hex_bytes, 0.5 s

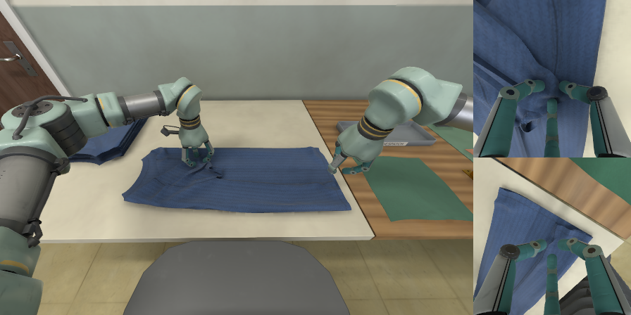R 291 385 346, 0 98 18, 0 18 -98, 22, tips 0 -19 147, 16 10 146, -16 9 147. L -137 464 454, 0 100 0, -42 0 91, 29, tips 0 22 146, 20 -11 147, -20 -12 147. Base. Head 0 45. Camera 1285, 0 71 71, 100 0 0

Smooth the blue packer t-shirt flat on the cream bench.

800800800800800800D9B800800800800800800800800800800800800800800800EBC8007AA8017B282D7FF84C8297FE800800800800800
